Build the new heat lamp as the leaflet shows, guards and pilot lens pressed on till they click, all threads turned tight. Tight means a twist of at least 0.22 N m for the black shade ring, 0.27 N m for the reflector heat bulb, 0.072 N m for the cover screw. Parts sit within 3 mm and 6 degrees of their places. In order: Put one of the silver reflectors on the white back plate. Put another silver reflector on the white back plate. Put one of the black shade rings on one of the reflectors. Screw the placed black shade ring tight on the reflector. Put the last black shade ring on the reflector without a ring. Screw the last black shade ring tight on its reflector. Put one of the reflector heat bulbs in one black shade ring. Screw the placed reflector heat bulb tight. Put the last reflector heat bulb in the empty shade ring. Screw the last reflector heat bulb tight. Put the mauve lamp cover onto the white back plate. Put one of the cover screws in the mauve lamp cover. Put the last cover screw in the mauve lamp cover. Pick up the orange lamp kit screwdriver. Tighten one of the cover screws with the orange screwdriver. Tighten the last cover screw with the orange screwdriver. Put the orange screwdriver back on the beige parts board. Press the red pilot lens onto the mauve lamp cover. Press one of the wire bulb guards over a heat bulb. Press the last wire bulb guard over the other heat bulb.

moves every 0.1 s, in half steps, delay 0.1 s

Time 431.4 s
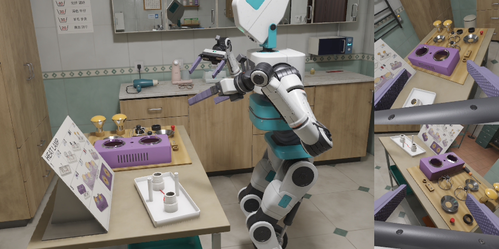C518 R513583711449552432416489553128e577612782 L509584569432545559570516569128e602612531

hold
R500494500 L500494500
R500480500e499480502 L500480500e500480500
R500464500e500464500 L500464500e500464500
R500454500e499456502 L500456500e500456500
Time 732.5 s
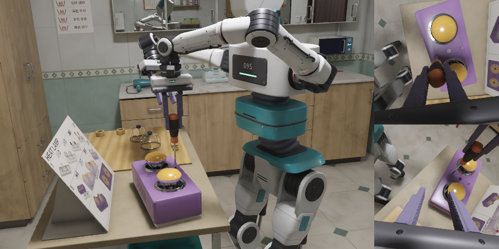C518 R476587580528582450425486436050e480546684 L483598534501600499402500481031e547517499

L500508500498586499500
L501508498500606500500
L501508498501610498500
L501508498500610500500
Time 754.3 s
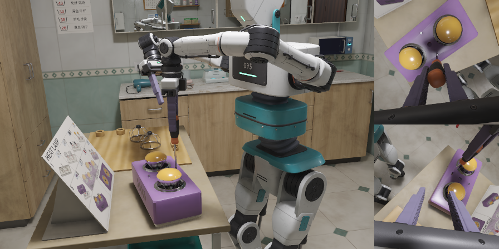C518 R476587580528582450425486436050e480546684 L483598534498600500503501600031e546527492

L502500501500392500500
L500500500500392500500
L500500500500392500500
L500500500500392500500
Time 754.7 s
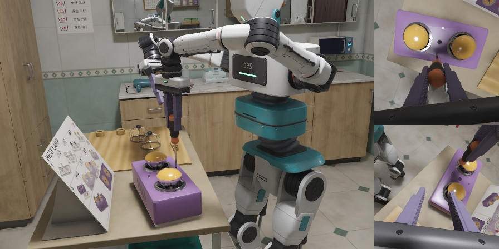C518 R476587580528582450425486436050e480546684 L483598534499600498428500570031e547522494

L500500500500392500500e505474520
L500498500500398500500
L501498498500420500500
L500500500500446500500
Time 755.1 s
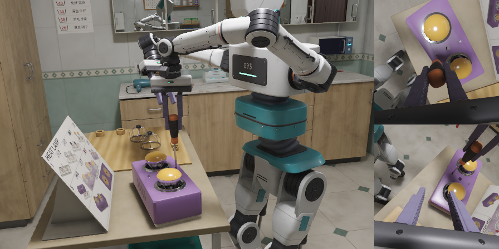C518 R476587580528582450425486436050e480546684 L483598534500600498400500493031e548517499

L500508500500472500500
L500512500500498500500
L502512501500544500500
L500512500500588500500
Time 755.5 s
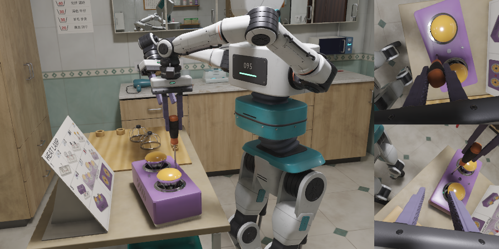C518 R476587580528582450425486436050e480546684 L483598534500600498401500486031e547516500

L501512498501606498500
L501512498501610498500
L501512498500610500500
L501512498500610500500
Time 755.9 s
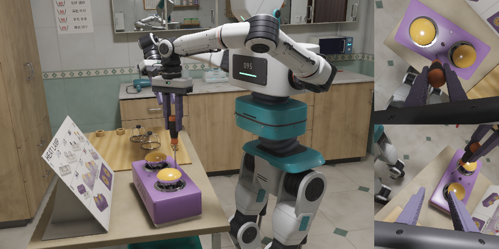C518 R477587580528582450425486436050e480546684 L483598534498600498427500568031e547522495

L501512498499612498500e497522487
L501512498499612498500e497520489
L501512498498610499500
L502512499498610499500
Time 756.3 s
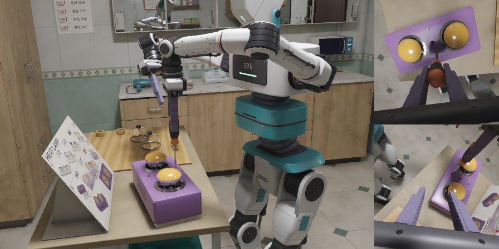C518 R476587580528582450425486436050e480546684 L483599534498600500502501600031e546526492

L501512498498610499500
L501512498499610498500
L501512496499610498500
L501512496498610499500
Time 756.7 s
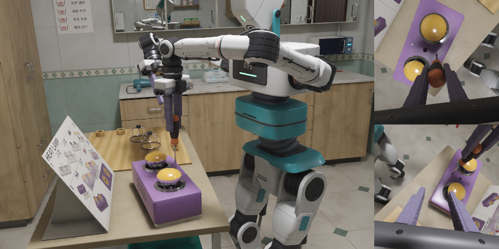C518 R477587580528582450425486436050e480546684 L483599535498600501568501574031e546530490

L501512496498610499500e497518495
L501512498498610499500e497516497
L501512498498610499500e495520497
L499512498498610499500e494518498
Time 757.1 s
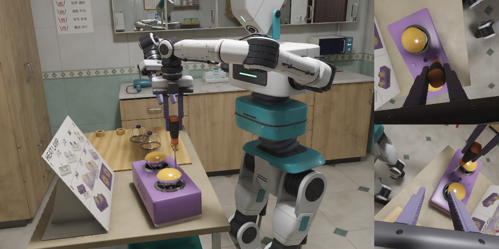C518 R477587580528582450425486436050e480546684 L483599535499600502599501490031e545535489

L499512498498612499500
L501512498498612499500
L501512498500610500500
L499512498500606500500
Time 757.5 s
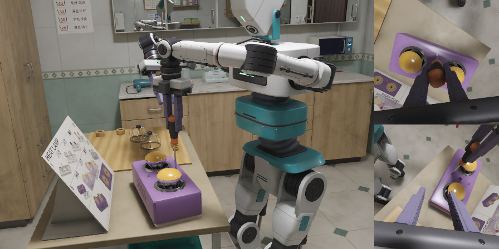C518 R477587580528582450425486436050e480546684 L483599534501600502559501419031e543538489

L499512498500584500500
L501512498500556500500
L500512500500530500500
L500512500500512500500
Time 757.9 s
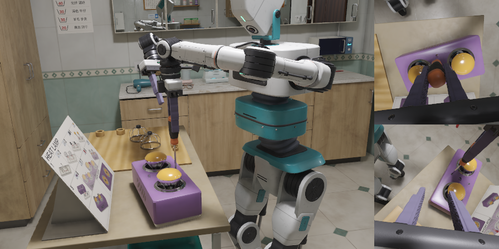C518 R477587580528582450425486436050e480546684 L483599534501600501519501402031e543539489

hold
L499512498
L499510498
L499504498
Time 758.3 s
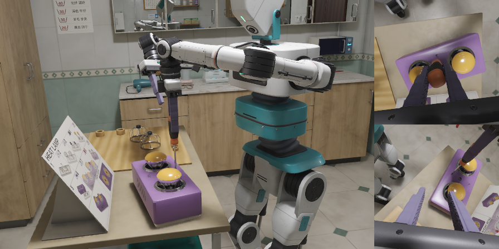C518 R477587580528582450425486436050e480546684 L483599534501600501517501401031e543539489

L500496500500494500500
L500496500500454500500
L500496500500414500500e507484498
L500498500500396500500
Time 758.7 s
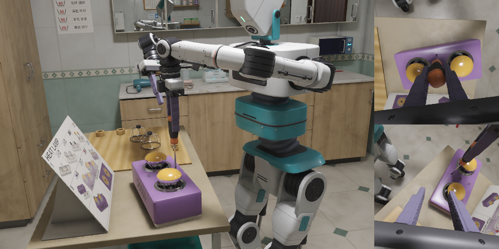C518 R476587580528582450425486436050e480546684 L483598534501600501540500409031e543539489

L500498500502392501500
L498500499502392501500
L498500499502392501500
L500500500500392500500e505480503
